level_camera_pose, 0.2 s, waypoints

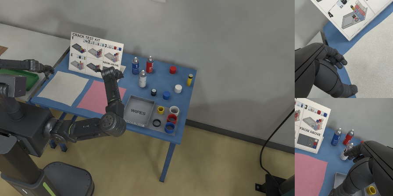R -145 1029 967, -24 96 16, 53 -1 85, 81, tips 13 -10 103, 18 89 104, 3 90 105, -11 90 102, -24 88 86. L -634 1262 1201, 0 100 0, -29 0 -96, 44, tips 13 -11 104, 18 -68 105, 4 -68 105, -10 -68 102, -23 -70 92. Base. Camera 1356, 5 78 63, 100 -6 0
R464757492476596516553499585081t500500500i500500500m500500500r500500500l500500500 L342816550500600500471500404044t500500500i500500500m500500500r500500500l500500500 B500500500

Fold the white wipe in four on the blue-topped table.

R474767492438566543571525565081 L342816550500600500471500404045t500501500m500501500 B500501500
